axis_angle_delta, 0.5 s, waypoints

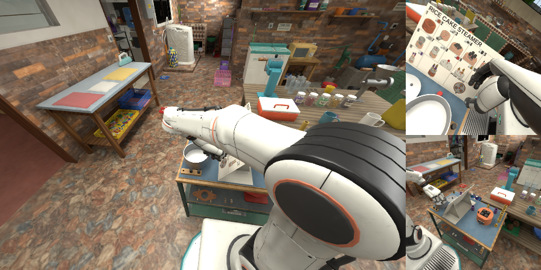R 440 164 190, 11 -5 -99, 10 -99 7, 38, tips 22 36 177, 34 96 178, 9 96 178, -14 57 94, -30 55 85. Base. Camera 21 167 730, 70 9 -70, 13 -99 0

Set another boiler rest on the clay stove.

position: -3.5 8.2 -9.1; rotation: 0.09 -0.09 0.99 17.0; gripper: 3.9; thumb: 0.0 0.0 0.0; index: 0.0 0.1 0.0; ring: 0.0 0.0 0.0; little: 0.0 0.0 0.0
base: 0.0 0.0 0.0
